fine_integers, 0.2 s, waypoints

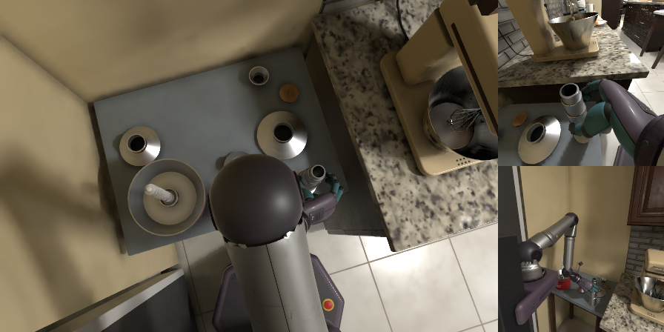R 365 -260 934, 59 -34 -73, -50 -87 0, 56, tips 15 12 125, 24 82 125, 6 83 125, -10 40 65, -21 39 59. Base. Camera 345 -60 1803, 15 -9 -98, -52 -85 0
36516,-25992,93368,26602,-7153,10565,5579,1534,1172,12467,2356,8198,12519,643,8305,12521,-975,4018,6521,-2146,3912,5866,0,0,0

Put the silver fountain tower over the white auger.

36813,-26155,92930,26614,-7160,10547,6106,1516,938,12462,2357,8433,12518,644,8541,12520,-978,3982,6558,-2070,3915,5899,-14,-5,0
